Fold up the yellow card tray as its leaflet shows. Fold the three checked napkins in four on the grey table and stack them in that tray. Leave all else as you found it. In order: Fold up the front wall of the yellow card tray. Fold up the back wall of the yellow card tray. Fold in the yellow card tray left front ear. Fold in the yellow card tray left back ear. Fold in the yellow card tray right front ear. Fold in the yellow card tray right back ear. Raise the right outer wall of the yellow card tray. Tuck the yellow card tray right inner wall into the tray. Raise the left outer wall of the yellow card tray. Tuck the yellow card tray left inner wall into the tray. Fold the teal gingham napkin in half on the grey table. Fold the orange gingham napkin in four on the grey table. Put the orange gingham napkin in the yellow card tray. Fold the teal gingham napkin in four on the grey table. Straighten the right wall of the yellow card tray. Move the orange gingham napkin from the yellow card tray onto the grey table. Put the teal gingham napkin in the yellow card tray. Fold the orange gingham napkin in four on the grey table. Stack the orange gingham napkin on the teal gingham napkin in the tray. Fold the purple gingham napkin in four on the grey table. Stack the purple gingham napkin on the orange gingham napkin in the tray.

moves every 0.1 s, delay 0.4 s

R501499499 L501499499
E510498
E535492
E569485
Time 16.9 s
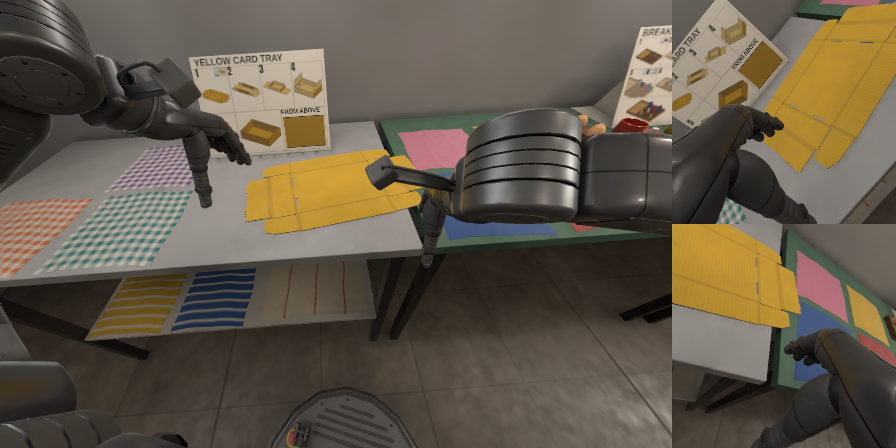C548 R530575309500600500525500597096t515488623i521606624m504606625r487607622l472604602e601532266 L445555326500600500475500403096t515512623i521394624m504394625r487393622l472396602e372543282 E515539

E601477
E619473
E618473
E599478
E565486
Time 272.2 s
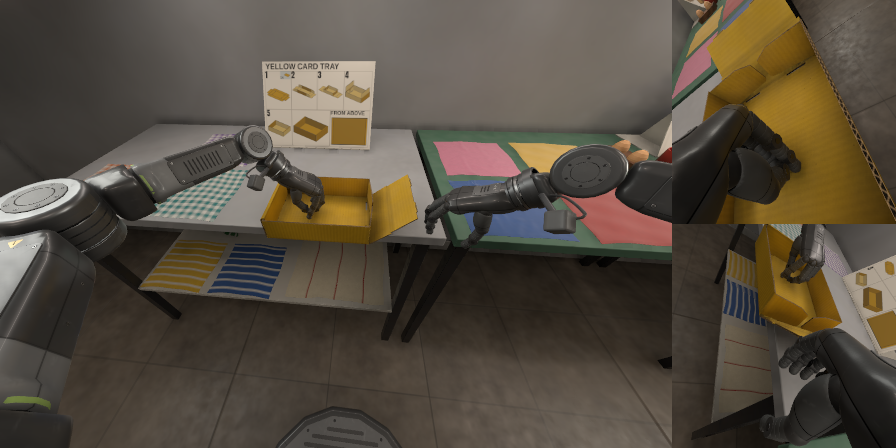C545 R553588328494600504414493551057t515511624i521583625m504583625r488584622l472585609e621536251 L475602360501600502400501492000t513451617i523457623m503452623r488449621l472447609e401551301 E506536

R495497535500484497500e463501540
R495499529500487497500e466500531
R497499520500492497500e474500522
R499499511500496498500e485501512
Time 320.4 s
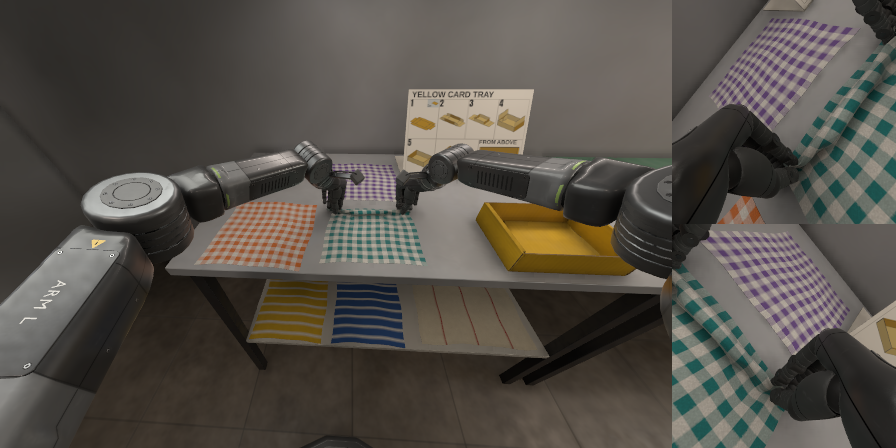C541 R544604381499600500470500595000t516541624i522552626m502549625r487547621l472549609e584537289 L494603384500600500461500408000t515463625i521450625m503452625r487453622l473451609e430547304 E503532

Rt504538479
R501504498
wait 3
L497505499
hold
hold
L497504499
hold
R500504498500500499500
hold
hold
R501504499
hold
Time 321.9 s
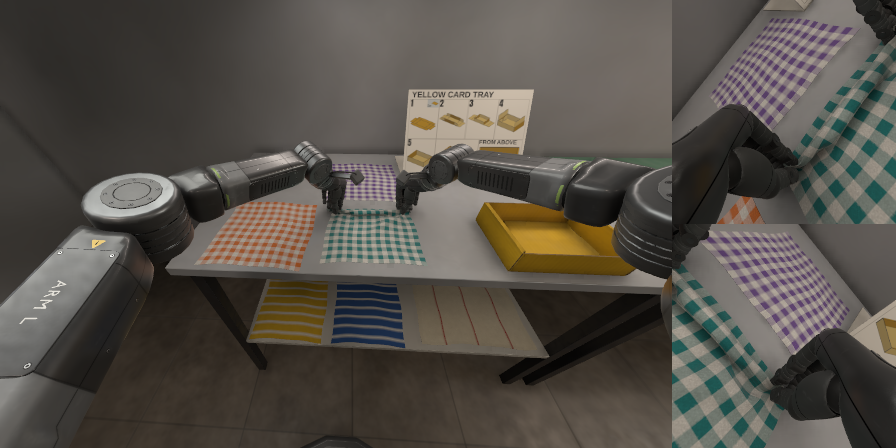C541 R544604381499600500470500596000t516542624i522552626m502549625r487547621l472549609e584537289 L494604384500600500461500408000t515463625i521450625m503453625r487453622l473451609e430547304 E503532

hold
R501500496501500499500 L497500497501500500500
R502496493502501499500 L497495494503500500500
R502489490504501499500 L496488490506500501500
R502482486507501499500m503489494e518491488 L497482487508500501500
R502478482510500499500e524489482 L496479483510500500500
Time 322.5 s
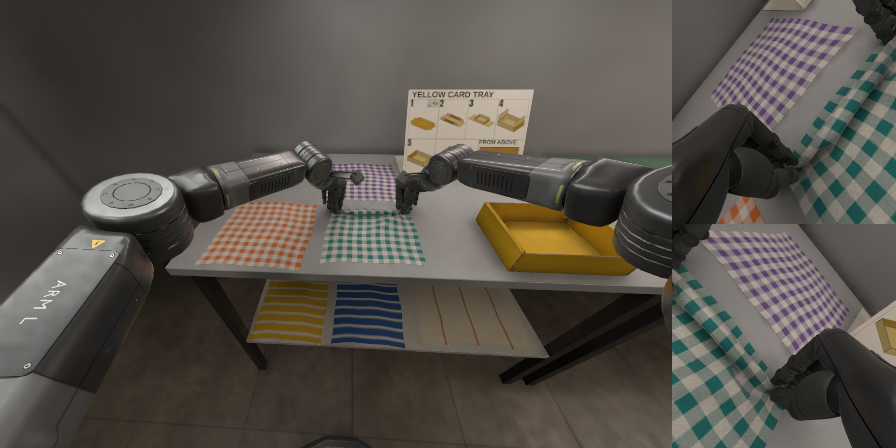C541 R544604381500600501470499596000t516542624i522552626m502549625r487547621l472549609e584537289 L494604384500600500461500408000t515463625i521450625m503453625r487453622l473451609e430547304 E503532

R502479478512500499500e525491482 L496480479512500499500
R501480477513500499500t504537479e524490480 L496481477513500499500
R500482477513500499500e522493481 L496483478513500500500
R500482479513500499500e521497482 L497483480512499500500
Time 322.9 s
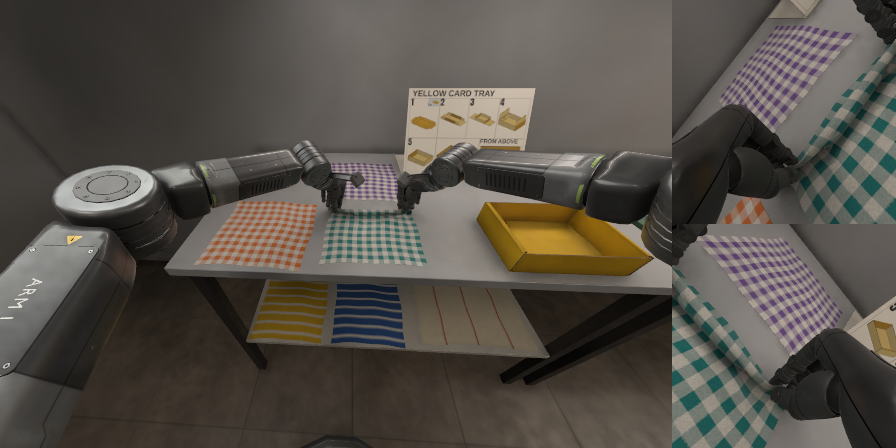C541 R544600378501600506471495596000t516542624i522552626m503549626r487547621l472549609e588533285 L494600380500600507461506408000t515463625i521450625m503453625r487453622l473451609e425543302 E503532

R500485480511500499500e518501485 L497485481511499500500
R500487484509500500500e515504488 L497487484509500500500
R501490488507500500500e512503490 L497490488507500500500
R501494493 L497494494504500500500
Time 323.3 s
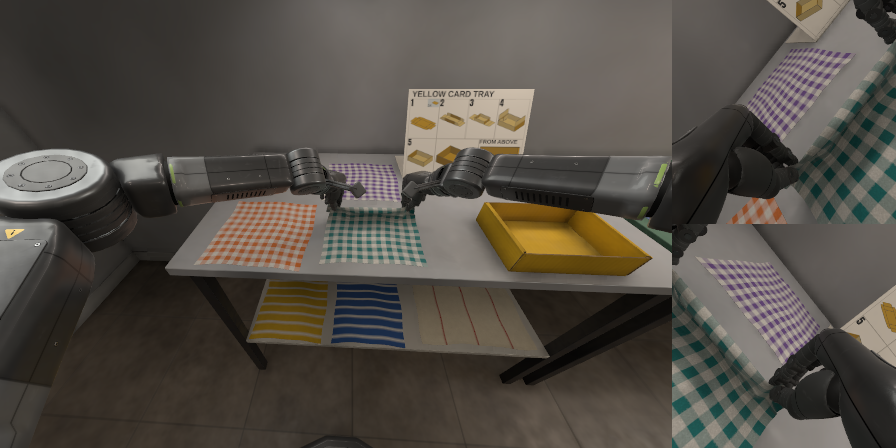C541 R544593371501598521471481594000t517542624i523552626m508550626r487547621l472549609e598529277 L493593374501598522461520410000t515463625i521450625m503453625r487453622l473451609e415537300 E503532

R501496497502500499500
hold
hold
hold
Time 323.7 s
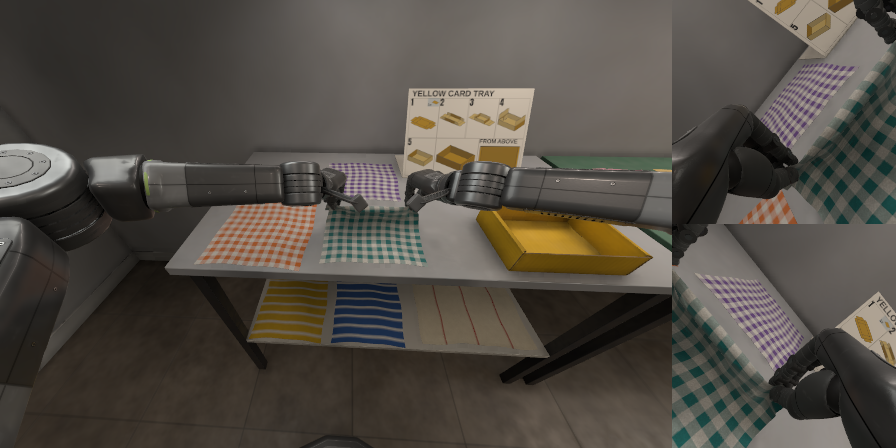C541 R543587365502594535471467590000t517542624i523552626m508550626r487547621l472549609e604529272 L493587367501593536461534414000t515463625i521450625m503453625r487453622l473451609e410535298 E503532

R501502496502500500500 L497502496502499500500
R501504492504500500500 L497504492504499500500
R501508487506500499500 L497508487506500500500
R500509485508500499500 L497509485508500500500
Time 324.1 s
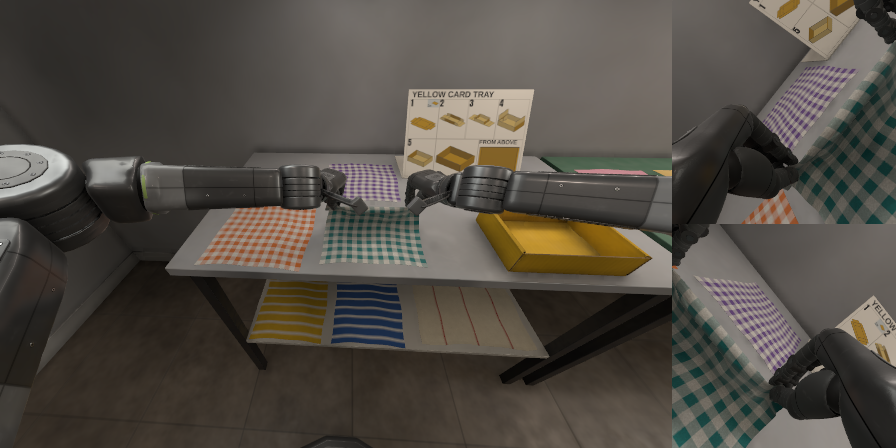C541 R543587364502593537470466589000t517542624i523552626m508550626r487547621l472549609e605529271 L493587367502593537461535415000t515462625i521450625m503453625r487453622l473451609e410535298 E503532

R500511483510501499500 L497512483509500500500e494512500
R500512482511501500500 L497513481510500499500e494513500
R500513481511500500500 L497514480510500499500
R499513480511500499500 L497513480510499499500
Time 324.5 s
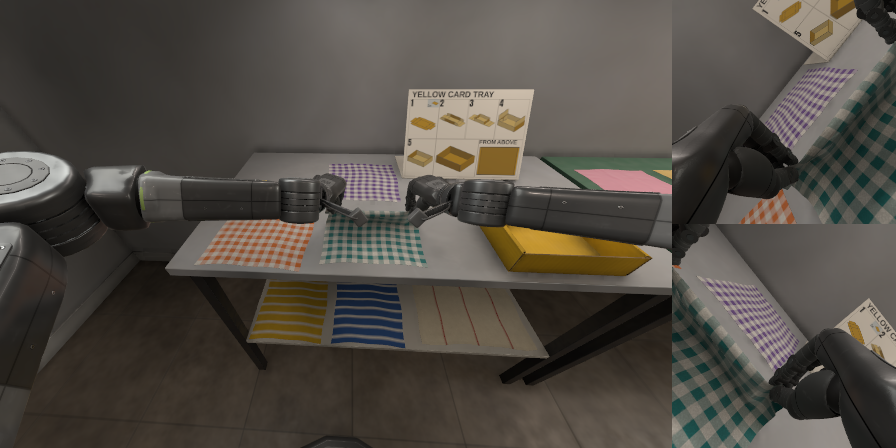C541 R543589361503591542470461587000t517542624i523552626m508550626r487547621l472549609e607533270 L493589364502590543461540417000t515462625i521450625m503453625r487453622l473451609e409537298 E503532

R500512481511500499500 L498513481511499500500
R500512481511500499500e508520493 L498513481511500500500
R500512482510500500500 L498512481510500500500
R499511483509500500500 L498510483509500499500
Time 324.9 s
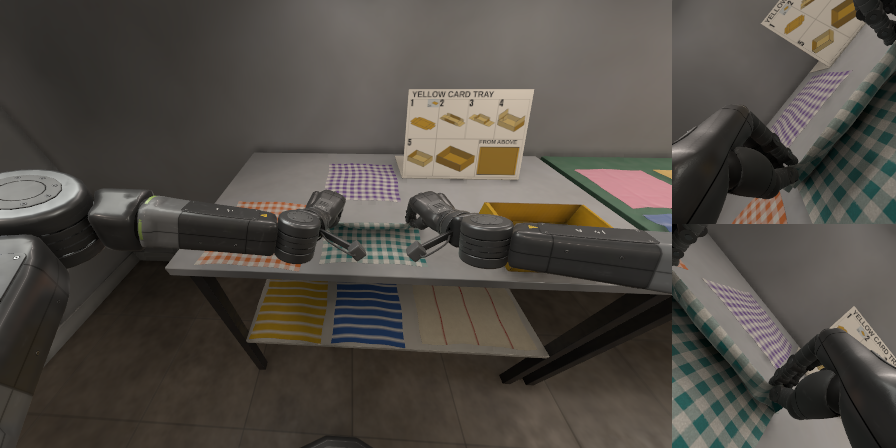C541 R543594355503584554470449580000t517542624i523552626m508550626r487547621l472549609e612542268 L492594357503584555461551423000t515462625i521450625m503453625r487453622l473451609e406542298 E503532

R499509486508500500500 L498509486507500499500
R500506490506500499500 L499507490505500500500e503508501
R500503494 L499503494
hold
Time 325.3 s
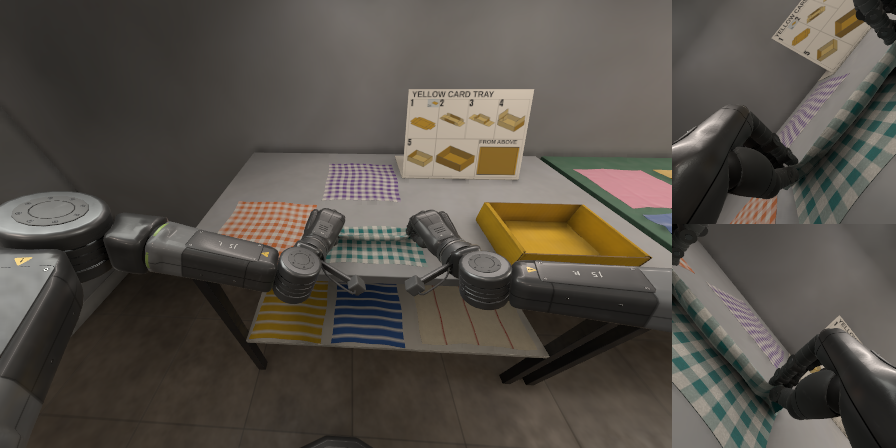C541 R542598348503575566470438573000t517542624i523552626m508550626r487547621l472549609e615550265 L492598350503575566462562431000t515462625i521450625m503453625r487453622l473451609e406550298 E503532

hold
hold
hold
R500497499t502532483i496480491m497490494r500503501l499502501 L499498499t502481494i499508497m501502499r500497500l499497500
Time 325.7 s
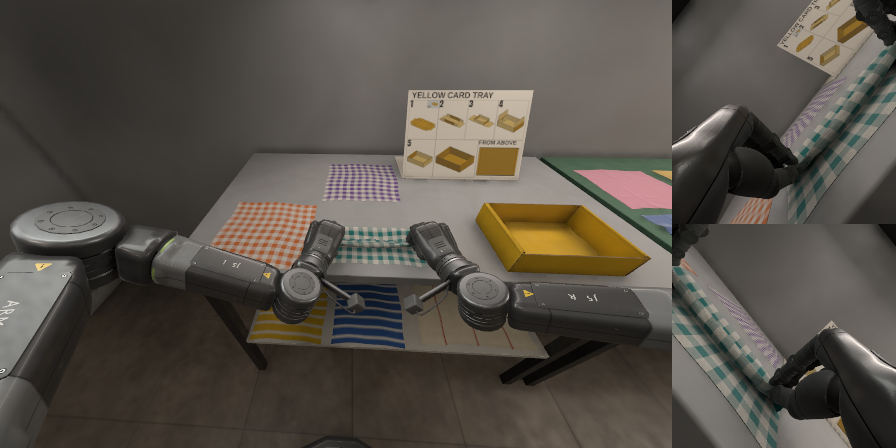C541 R542601345504571570469434568000t517542624i523552626m508550626r487547621l472549609e616556264 L492601347504571570462566435000t515462625i521450625m503453625r487453622l473451609e406554299 E503532

R500496498t500511494i498497498m497504498r499512501l498512502 L499497498t501497498i500492502m500489501r499489501l496488502
R500496498t498483500i499516500m498522501r499523502l499524501 L499496498t500515499i500480501m500478501r499479501l498474501
R500496498t499473501i499522500m499526502r500529501l501525500 L499496498t500522500i500474500m500473502r500477500l501473500
R499496498t500470501i498522499m499519500r501519499l501515499 L499496498t500522500i500478498m501483500l503482498
R499495498t500485500i499514499m500510498r501508498l501509499 L499496498t500511500i500488498m501489499r501490499
R499496498i500505499r501502499l501505499 L499496498m501496499r501493500l501497499
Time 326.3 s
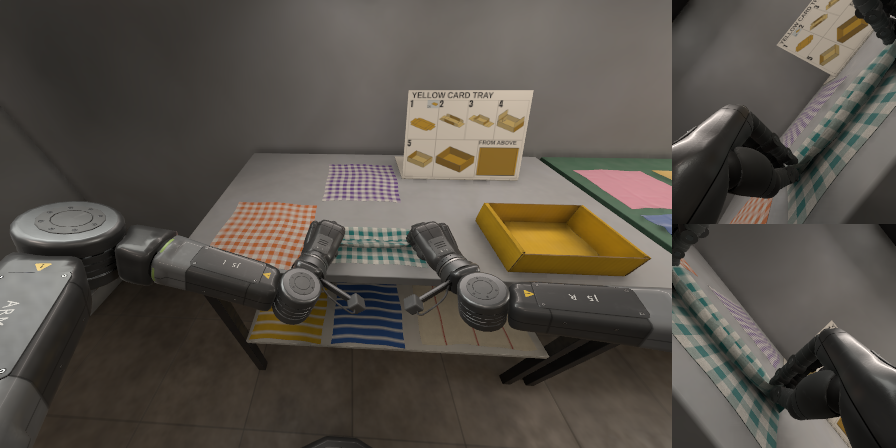C541 R542601345504571570469434568000t516542624i522552626m505550626r487548622l472550609e616555264 L492601347504571570462566435000t515462625i521450626m503452625r487452622l472450609e406554299 E503532

R499496498m500502500 L500496498t500503500
R499496498r500501500 L500496498r500498500l500499500
R499496498t500501500 L500496498
R499496498 L499496498t501500500i500501501
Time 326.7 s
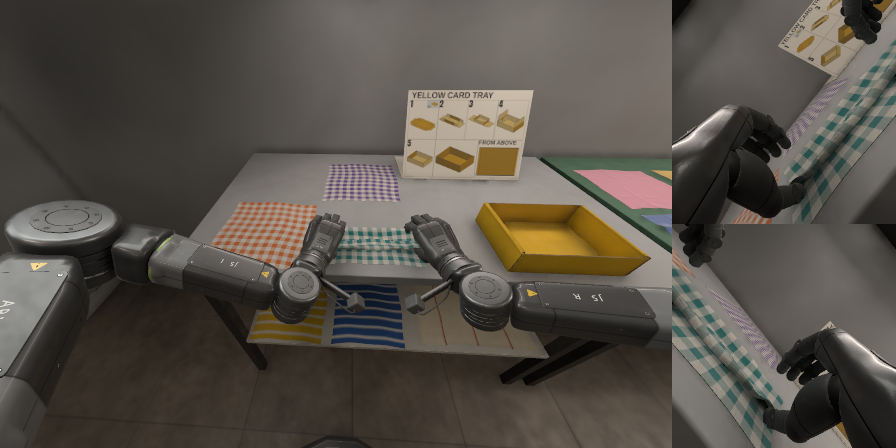C541 R542600345504571570469434568041t515518624i521575626m504574626r487576622l472576610e616555263 L492600347503571570462566435041t515481625i521424626m504426626r487428622l472422610e406553299 E503532

R499496498 L499496498t500499500
R499496498 L499496498i500501500
R499496498 L499496498
hold
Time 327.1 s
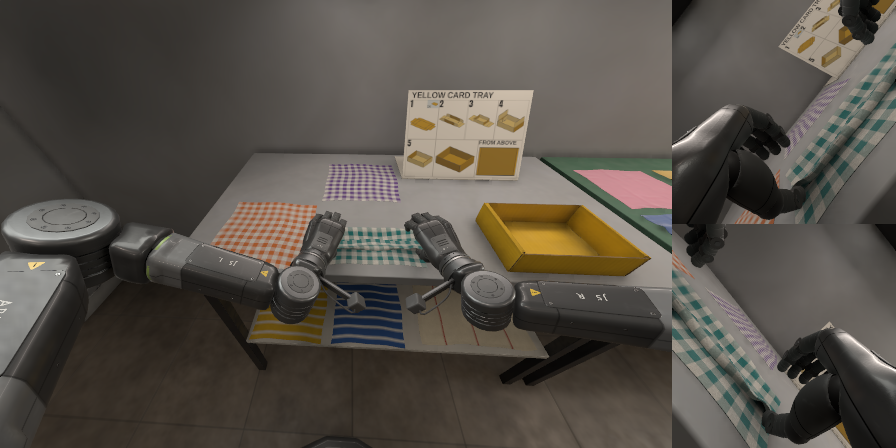C541 R542598344504571570469434568047t515516624i521577625m504577626r487577622l473580609e617554263 L492598346503571570462566435047t515484624i521422625m504423626r488422622l472420609e406553299 E503532

hold
hold
R500496500497500500500t500503500i500497500m500497500r500497500l500497500 L500496500497500500500t500497500i500503500m500503500r500503500l500503500
R500493501494500500500t500505500i500498500m500498500 L500493501494500500500t501493499m500502499r500506500l500507500
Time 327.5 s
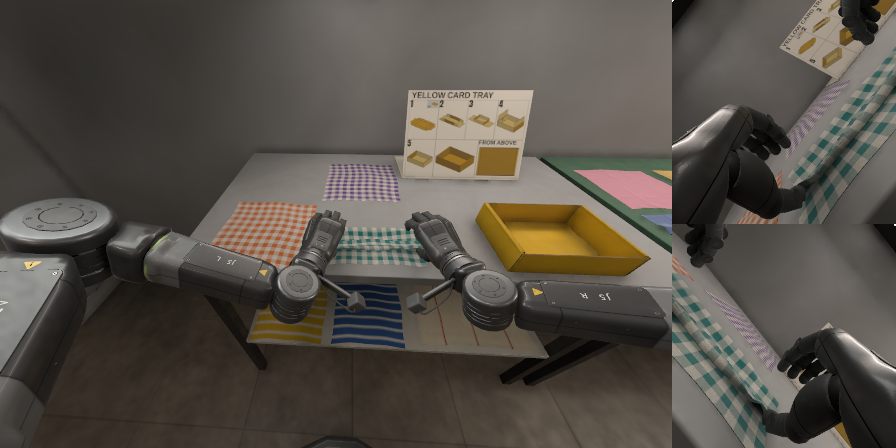C541 R542597344504571570469434568046t515516624i521577625m504577626r487578622l473580609e617554263 L492597346504571570462566435045t515483624i521423626m504423626r488423622l472420609e405552299 E503532

R500488502489501501500t501515498i500492499m500496499l500497500 L499488502490500500500t500498500i500502500m500502500r500502500l500502500e498481498
R500487503486500501500t500503500i500498500m500499500e496474502 L499487503486500501500t500493499i500504500m500503500r500505500l500505500
R501487507483500501500t500497500 L499487507483500501500t500502500i501500500m500501500r500499500l500498500
R501490511482500501500 L500490511481500501500i500499500
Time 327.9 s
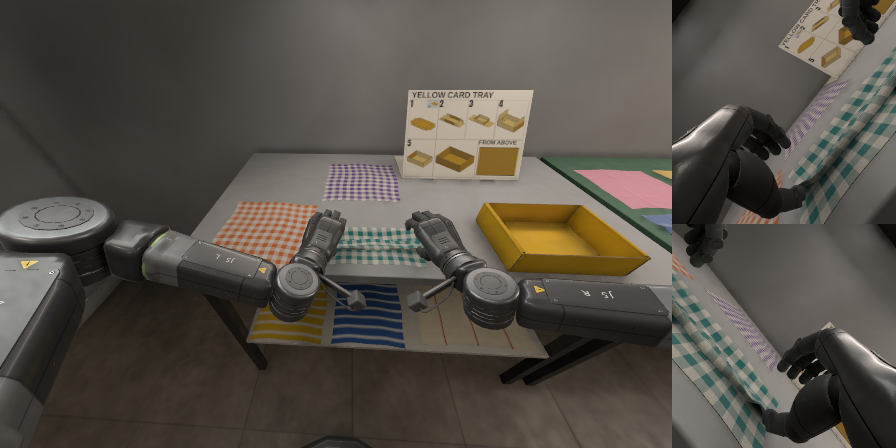C541 R542597344504572569469435569045t515517624i521577625m504577626r487577622l473579609e617553262 L492597346503572569462565434044t515483624i521424625m504424626r488423622l472421609e405552298 E503532

R500496515481500501500i500501500 L500496516481500501500i500498500
R500499518481500501500i500501500 L501499519481500501500
R501501520481500501500 L500501521481500500500
R501501520481500501500 L500501520482500500500
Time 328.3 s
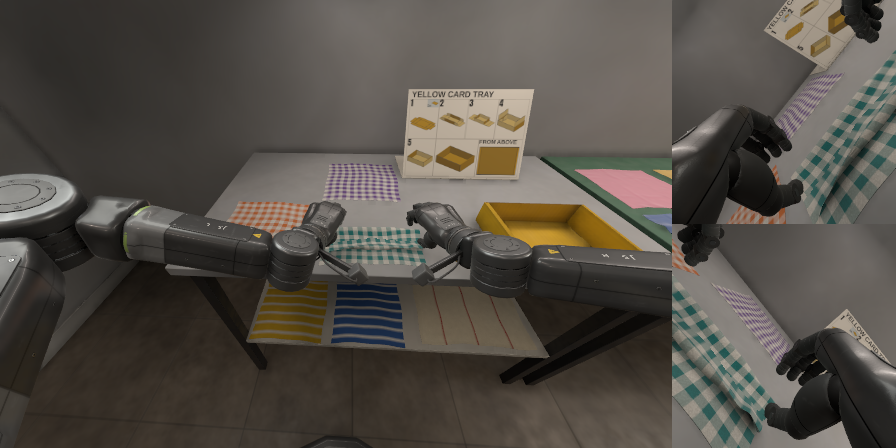C541 R543592346503585553470450582037t515522624i521573625m504574625r487575622l473577609e616544263 L492592348502585553462549422036t515478624i521427625m504427625r488427622l472425609e404543297 E503532

R500502520481500501500 L500502520482500501500
R500505518482500501500e474484520 L501505518482500501500e518496506
R500511514485500501500 L501512514485500500500e518502507
R499517509489500501500 L500518509489500500500
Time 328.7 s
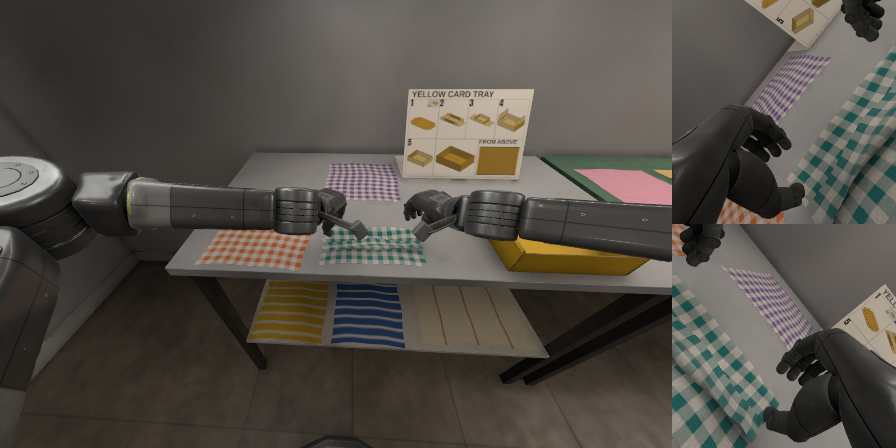C541 R543593351502595532470470591040t515520624i521574625m504574625r487575622l473577609e610534267 L492593354501595531461529413040t515481624i521426625m504426625r488426622l472423609e406538297 E503532

R499518504493501500500 L499519505493500500500
R500514502495500500500 L499513503495499500500
R500507500 L500506500
hold
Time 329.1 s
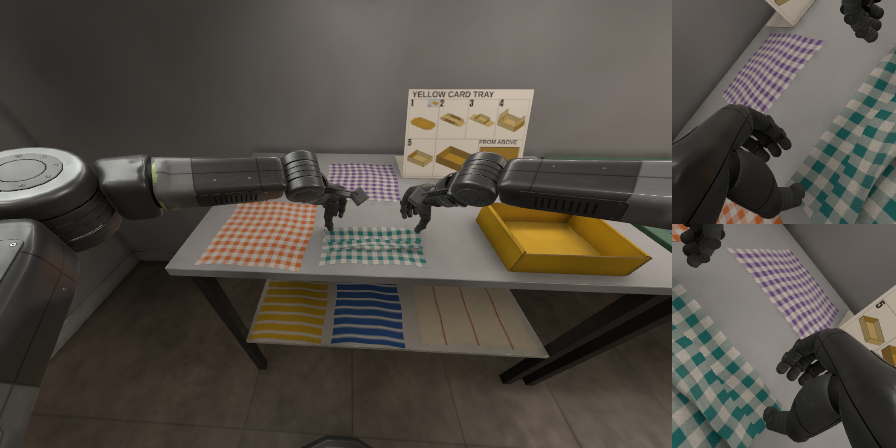C541 R543597359500600506471494595040t515519624i521574625m504574625r487575622l473577609e601528274 L493597361500600506461506408040t515481624i521426625m504426625r488426622l472423609e412536299 E503532

hold
L499499499
hold
hold
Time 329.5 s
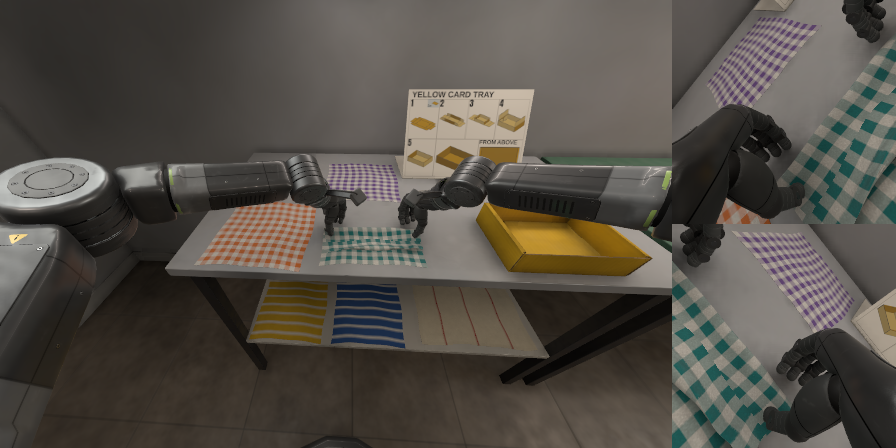C541 R543602359500600500471500596040t515519624i521574625m504574625r487575622l473577609e599531277 L493602362500600500461500408040t515481624i521426625m504426625r488426622l472423609e415540300 E503532

hold
R499500499 L499500499
R499501499 L499502499
R499502499 L499503499
R499502499 L499502499
R499502499 L499502499
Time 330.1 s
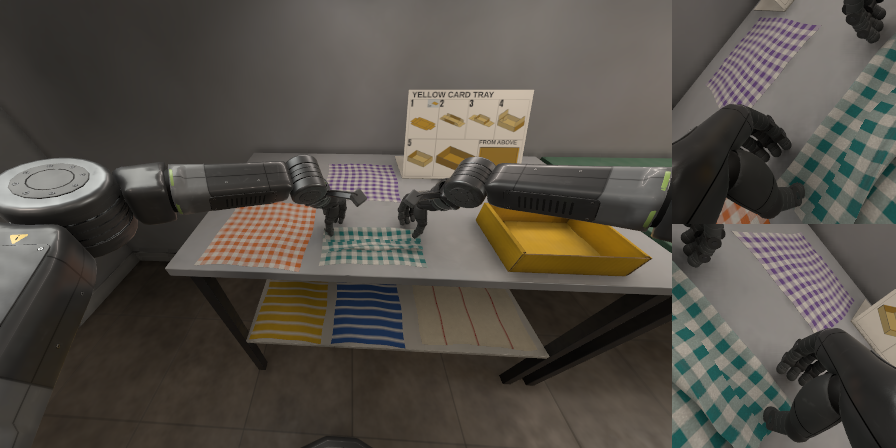C541 R543602359500600500471500596040t515519624i521574625m504574625r487575622l473577609e599531277 L493602362500600500462500408040t515481624i521426625m504426625r488426622l472423609e415540300 E503532

R500501499 L500502499
R500501499 L500502499
R500501499 L500502499
hold
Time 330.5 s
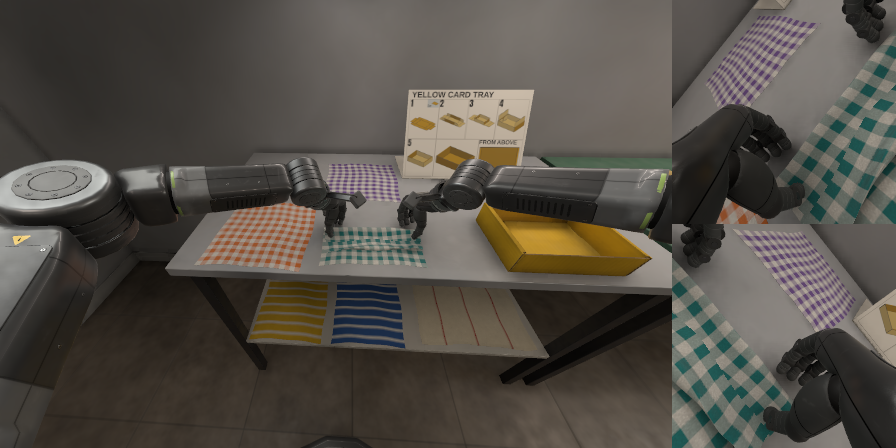C541 R543603359500600500471500596040t515519624i521574625m504574625r487575622l473577609e599532278 L492603362500600500462500408040t515481624i521426625m504426625r488426622l472423609e415541300 E503532

hold
Lt500500501
hold
Rt499500501
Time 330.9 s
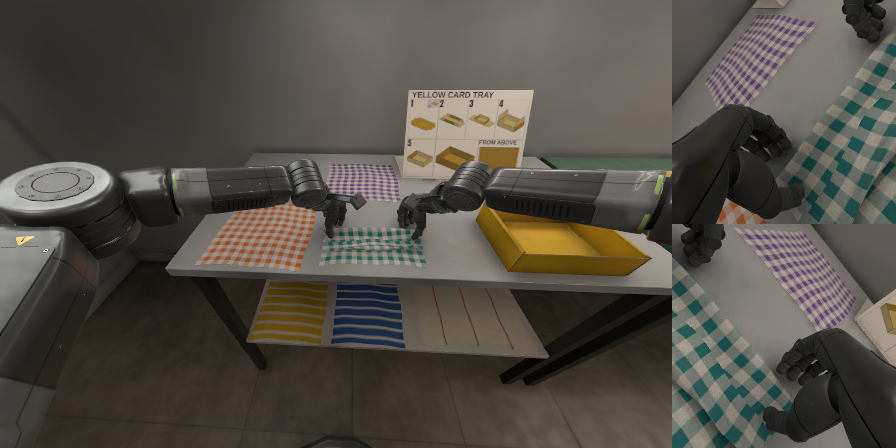C541 R543604360500600500471500596040t515520624i521574625m504574625r487575622l473577609e599532278 L493604362500600500462500408040t515481624i521426625m504426625r488426622l472423609e415541301 E503532

Rt500504501i500495500m500495500r500495500l500495500 Lt501495500i500505500m500504500r500505500l500505500
Rt500504500 Lt501494500
Rt500505500m500495500r500495500l500495500 Li500505500m500504500r500505500l500505500
Rt500506500i500495500m500494500r500494500l500495500 Lt500495500i500505500m500505500r500505500l500505500
Rl500495500 Lt500495500i500505500r500505500l500505500
R500502500t500505500i500495500m500494500r500494500l500495500 Lt500495500i500505500m500505500r500505500l500505500
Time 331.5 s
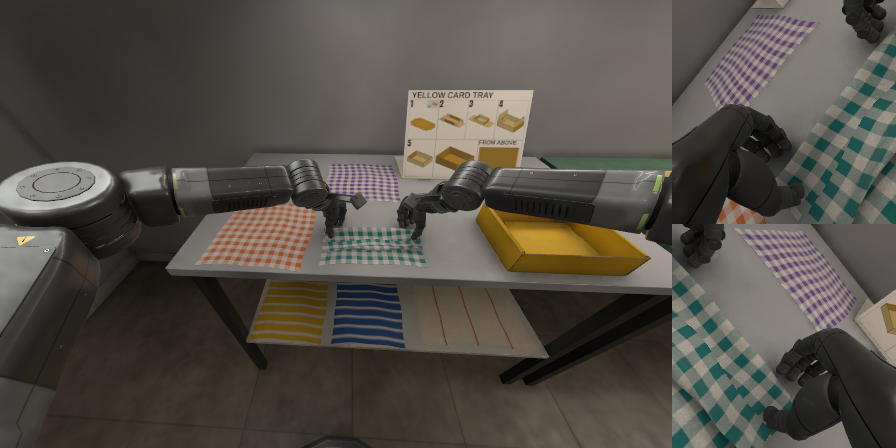C541 R543604360500600500471500596036t515521625i521572625m504572626r487572622l473574609e599532278 L493604362500600500461500408037t514480625i521428625m504428625r488428622l472426609e415541301 E503532

Rt500506500i500495500m500494500r500494500l500495500 Lt501494500i500505500m500505500r500505500l500505500
Rt500506500i500495500m500494500r500494500l500495500 Lt501494500i500505500m500505500r500505500l500505500
Rt500506500i500495500m500494500r500494500l500495500 Lt501494500i500505500m500505500r500506500l501505500
Rt500507500i500495500m500494500r500494500l500495500 Lt501494500i500505500m500505500r500506500l501505500
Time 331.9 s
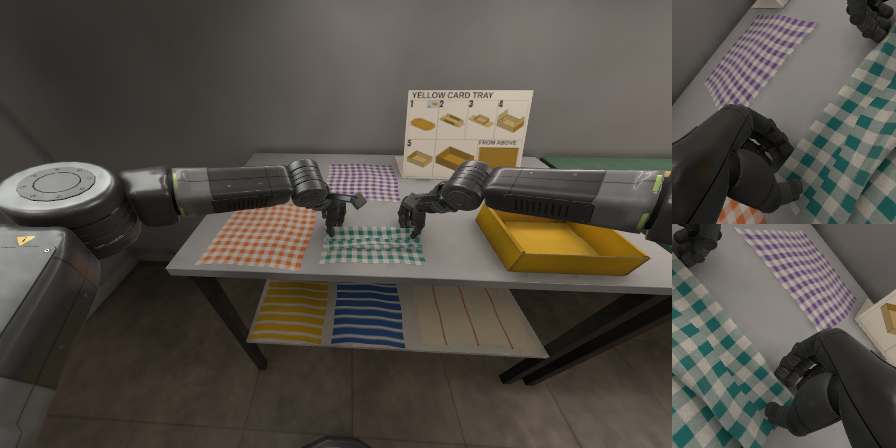C541 R543604360500600500471500596025t515525625i521566625m504565626r487566622l473568609e599532278 L493604362500600500461500408026t514475625i521435625m504434625r488435622l472432609e415541301 E503532

Rt500507500i500495500m500494500r500494500l500495500 Lt501494500i500505500m500505500r500506500l500505500
Rt500508499i500495500m500494499r500494500l500495500 Lt500494500i500505500m500505500r500506500l500505500
Rt500508499i500494500m500494499r500494500l500495500 Lt500493500i500506500m500505500r500506500l500505500
Rt501508500i500494500m500494500r500494500l500495500 Lt500493499i500506500m500505500r500506500l500505500
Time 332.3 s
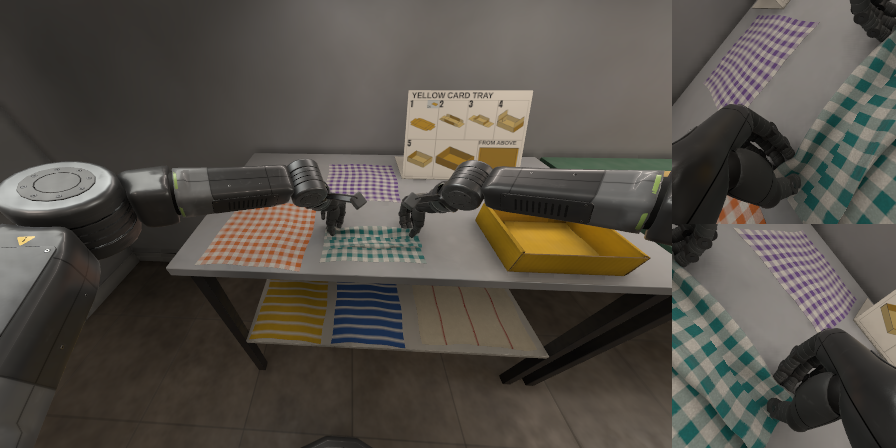C541 R543604360500600500471500596014t515530625i521560625m504558626r487558622l472562609e599533279 L493604362500600500461500408014t515469625i521440625m504440625r488441622l472438609e415541301 E503532

R500502499t500503499i500493499m500495500l500495500 Lt501497499i500507499m500506500r500505500l500505500
Rt500502499i500492498r500497499l500495500 Li500506498m500507499l500505500
Rt502519494i499489496m501494497l500496500 Lm500507498l500504500
Rt504534486i498483493m501492495 Lt501489497i499505498m500503498
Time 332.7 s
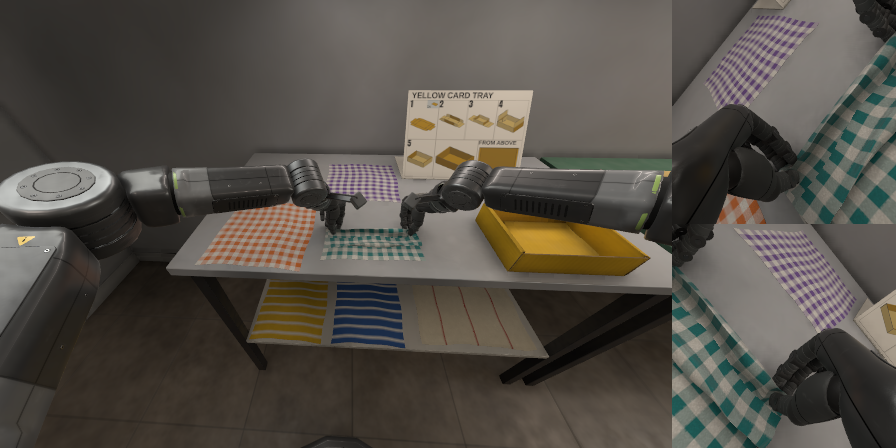C541 R543604360500600500471500596002t515536625i521555626m504551625r487551622l472555609e599533279 L493604362500600500461500408004t515464625i521446626m504445626r487449622l472444609e415541301 E503532

Rt506544478i497478489m501488493 L498503498t502475491i498512495m500505496
Lt504463482i498519491m501509494
Lt505462480i498522490m501511494
Li499523489
